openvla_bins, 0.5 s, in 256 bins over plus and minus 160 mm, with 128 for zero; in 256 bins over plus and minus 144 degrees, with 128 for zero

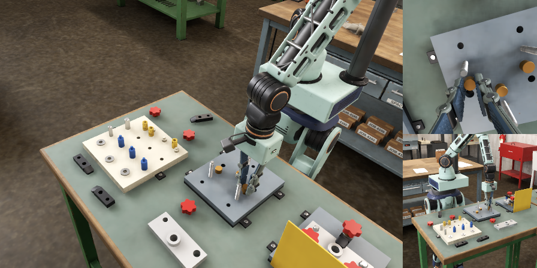R 117 130 824, -7 76 64, -67 -51 54, 18. Base. Camera 1543, 7 -76 -65

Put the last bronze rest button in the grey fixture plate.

128 132 132 128 128 128 0 128 128 128
